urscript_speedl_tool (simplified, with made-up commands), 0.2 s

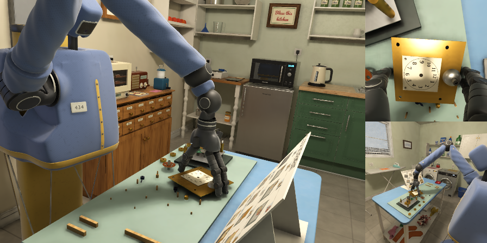R 96 439 900, -1 100 0, 67 0 -74, 152, tips 0 -96 175, 15 94 176, -15 94 176. Base. Camera 472, 2 26 96, 100 -8 0

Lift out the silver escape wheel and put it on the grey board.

speedl(in_tool([0.000, 0.000, -0.070, 0.00, 0.00, 0.00]), a=5)
rq_move(0)
set_thumb([0.000, 0.000, 0.000])
set_index([0.000, 0.000, 0.000])
set_middle([0.000, 0.000, 0.000])
set_base([0.000, 0.000, 0.00])
